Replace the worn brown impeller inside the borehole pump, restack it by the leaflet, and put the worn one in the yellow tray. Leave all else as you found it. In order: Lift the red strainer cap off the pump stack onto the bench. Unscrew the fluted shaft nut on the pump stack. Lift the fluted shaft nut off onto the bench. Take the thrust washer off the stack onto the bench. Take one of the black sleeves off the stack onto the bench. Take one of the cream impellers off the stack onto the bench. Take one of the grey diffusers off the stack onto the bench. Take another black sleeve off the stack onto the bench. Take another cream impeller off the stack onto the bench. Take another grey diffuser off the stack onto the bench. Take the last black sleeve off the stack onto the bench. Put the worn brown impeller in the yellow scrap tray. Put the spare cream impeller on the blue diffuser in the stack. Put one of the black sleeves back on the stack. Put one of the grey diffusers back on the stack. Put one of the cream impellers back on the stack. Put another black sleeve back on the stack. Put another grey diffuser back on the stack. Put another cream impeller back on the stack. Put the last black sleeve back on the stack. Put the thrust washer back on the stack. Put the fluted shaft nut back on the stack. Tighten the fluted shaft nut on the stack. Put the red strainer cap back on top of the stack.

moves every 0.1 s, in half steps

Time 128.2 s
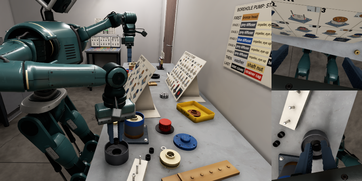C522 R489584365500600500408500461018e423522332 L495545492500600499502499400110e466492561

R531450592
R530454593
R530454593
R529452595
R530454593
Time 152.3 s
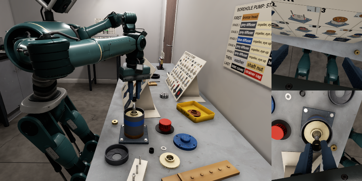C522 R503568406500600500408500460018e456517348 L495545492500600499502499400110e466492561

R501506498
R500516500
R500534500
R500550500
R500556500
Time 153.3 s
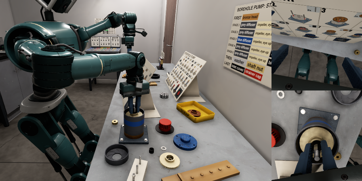C522 R503583406500600500408500461018e456523348 L495545492500600499502499400110e466492561

hold
R500500500500500500510
hold
hold
hold
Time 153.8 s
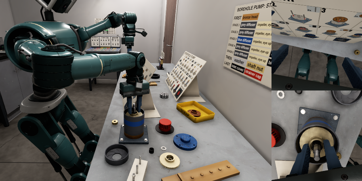C522 R503583406500600500408500461028e456523348 L495545492500600499502499400110e466492561

R500490500
R500474500
R500458500500500500540
R500446500500500500540
R496436489499496502540e491472492
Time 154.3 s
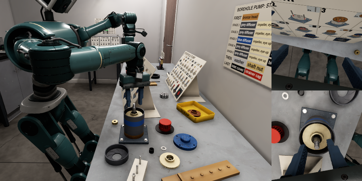C522 R503573406500600500408500460045e456520347 L495545492500600499502499400110e466492561

R488426473500492500540e478468485
R477450448500486500540
R468504425500478500540
R462546416502474501500
R461562415500474503500
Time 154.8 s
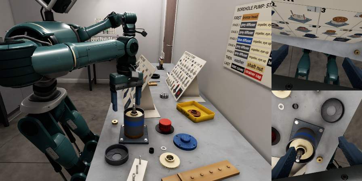C522 R495571389500600501417500444090e442518338 L495545492500600499502499400110e466492561

R464568423499476502500
R470576432500480500500
R477582448500484500500
R483588463500490500500
R489582478498494499500
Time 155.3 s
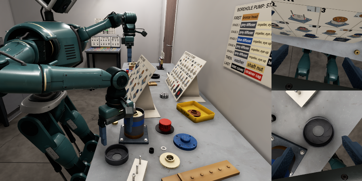C522 R488593374500600500426500432098e427523333 L495545492500600499502499400110e466492561

R495568491
R500544497
R502518501
hold
hold
hold
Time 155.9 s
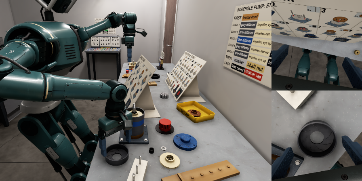C522 R488601373500600500427500432098e428525333 L495545492500600499502499400110e466492561

hold
R500526497
R500550497e516504505
R498540499
R501518498
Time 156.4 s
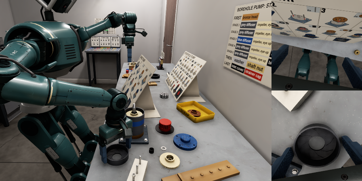C522 R488609373500600500427500432098e430526334 L495545492500600499502499400110e466492561

R500506500
hold
R500500500500500500486
hold
hold
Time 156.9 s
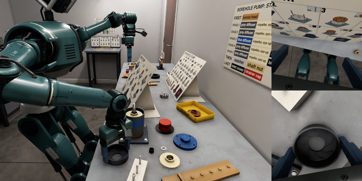C522 R488609373500600500427500432087e430526334 L495545492500600499502499400110e466492561

hold
R500500500500500500496
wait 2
R500488500
R500472500
R502444501
R500418503
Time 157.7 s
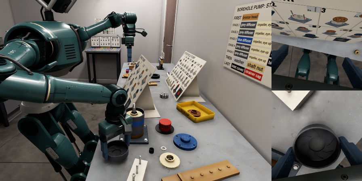C522 R488603373500600500427500432087e429525333 L495545492500600499502499400110e466492561

R504404508502502501500
R507402516502506501500
R515410530499510502500
R522416546499514502500
R528424561500516500500
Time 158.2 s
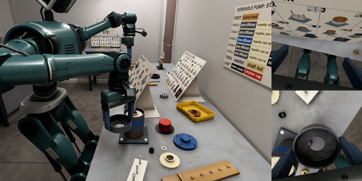C522 R491577380500600500422500437087e432521334 L495545492500600499502499400110e466492561

R532436569500520500500
R535442574500522500500e574472536
R536448577500524500500e574470542
R534468576500524500500
R531492571500522500500
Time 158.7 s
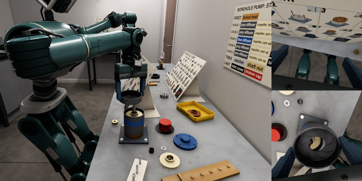C522 R500562400499600500411499455087e451515344 L495545492500600499502499400110e466492561

R521520545501514498500
R508534519
R502526504
hold
hold
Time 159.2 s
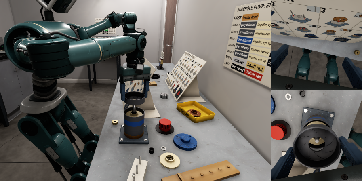C522 R503567406500600500408500460087e456517347 L495545492500600499502499400110e466492561

R500500500
hold
R500506500
R499514502
R499528502
R500538500
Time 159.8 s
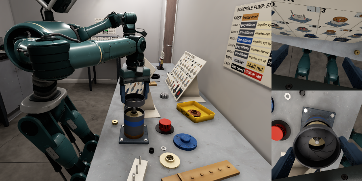C522 R503571406500600500408500460087e456518347 L495545492500600499502499400110e466492561

R498542499
R500540500
R500530500
R500516500
R500510500
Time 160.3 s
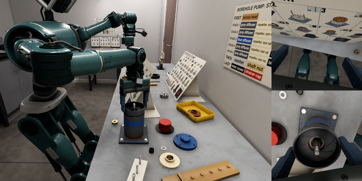C522 R503580406500600500408500460087e456521347 L495545492500600499502499400110e466492561

R500508500
R500506500
hold
hold
R500502500500500500512
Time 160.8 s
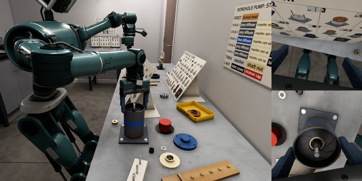C522 R503581406500600500408500460087e456522347 L495545492500600499502499400110e466492561

hold
hold
hold
R500480500
R500448500
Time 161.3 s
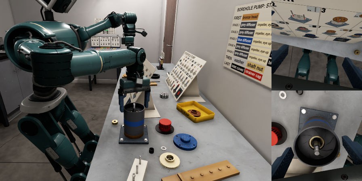C522 R503578406500600500408500460099e456521347 L495545492500600499502499400110e466492561

R506424492
R519418479
R536452462500500500460e499474502
R549506445500500500460e495498496
R558544434500500500460e500518497
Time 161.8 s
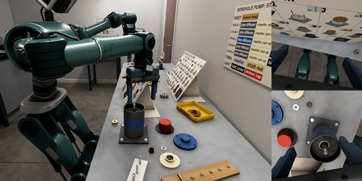C522 R512567397500600501408500460083e455516347 L495545492500600499502499400110e466492561

R559558432500500500460e503520503 Le500498500
R558562434498500499463
R557562435
R556562437
R557564435
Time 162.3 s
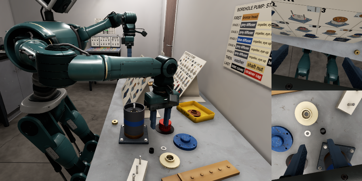C522 R527584378500600500408500460041e458522349 L495545492500600499502499400110e466492561

R552568442
R543576453
R528574468
R514562486
R507542495
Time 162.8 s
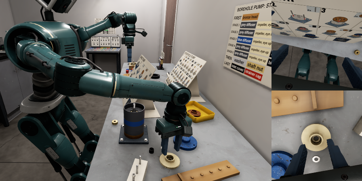C522 R536602369500600500408500460041e464530355 L495545492500600499502499400110e466492561

R501518498
hold
hold
hold
R502520501
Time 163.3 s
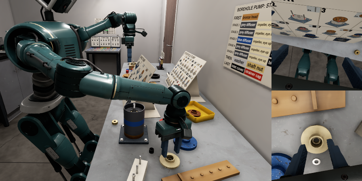C522 R536604369500600500408500460041e464531355 L495545492500600499502499400110e466492561

R502538501
R500532503
R500516500
hold
hold
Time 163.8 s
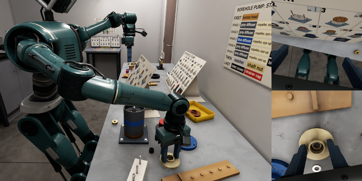C522 R536610369500600500408500460041e465534357 L495545492500600499502499400110e466492561

R500500500500500500486
hold
R500500500
hold
hold
R500500500500500500495
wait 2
R500488500
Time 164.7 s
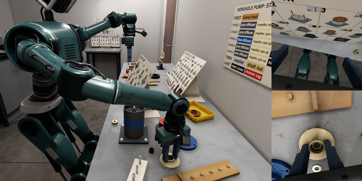C522 R536610369500600500408500460031e465534357 L495545492500600499502499400110e466492561

R500472500
R497444503
R494420508
R486406517
R477406525
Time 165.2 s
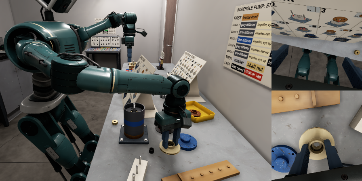C522 R534593371501600500408501460031e462527353 L495545492500600499502499400110e466492561

R468416536e485458480
R460422547
R452432554
R447438560502502501500
R444446563
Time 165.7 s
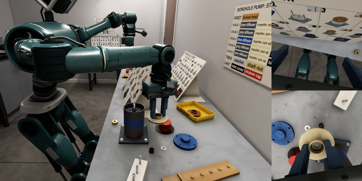C522 R523572384501600500408501461031e457518348 L495545492500600499502499400110e466492561

R443448565
R442450566
R442456566
R446482561
R452514554
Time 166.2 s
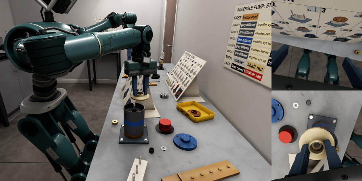C522 R507561402501600500408501461031e456514347 L495545492500600499502499400110e466492561

R472534534
R487540516
R497526503
R500510500500502500500
hold
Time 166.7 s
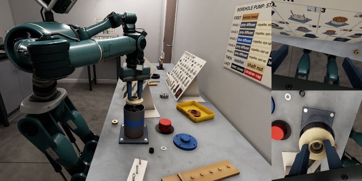C522 R503568407500600500408500462031e456517348 L495545492500600499502499400110e466492561

R500500500
hold
R500506500
R500514500
R498524499
R498532499
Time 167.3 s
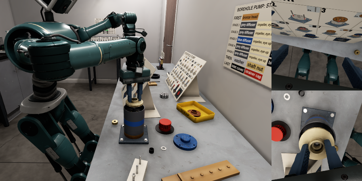C522 R503571407500600500407500462031e456518347 L495545492500600499502499400110e466492561

R500534500
R502530501
R500518500
R500506500
hold
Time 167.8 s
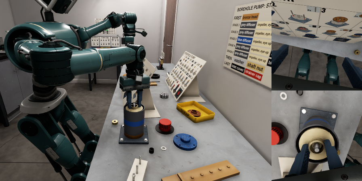C522 R503577406500600500407500462031e456521347 L495545492500600499502499400110e466492561

R500500500
hold
R500504500
R500510500
R500512500
R500512500
hold
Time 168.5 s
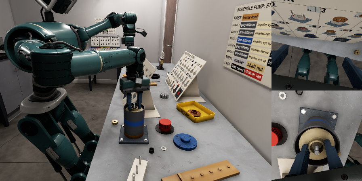C522 R503580406500600500407500462031e456522347 L495545492500600499502499400110e466492561

hold
R500502500500500500510
hold
hold
hold
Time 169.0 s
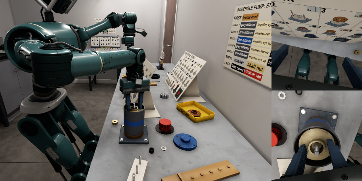C522 R503580406500600500407500462041e456522347 L495545492500600499502499400110e466492561

R500494500e503492503
R500468500e498482499
R501440498e500474500 Le500498500
R508428486500504500500
R520432472499510502487
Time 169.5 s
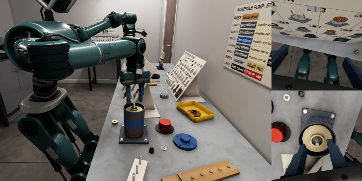C522 R504569405500600500407501463041e456517347 L495545492500600499502499400110e466492561

R532472454499518502500
R543518437500524500500
R546546429500526500500
R543556434500524500500
R537564445498520499500
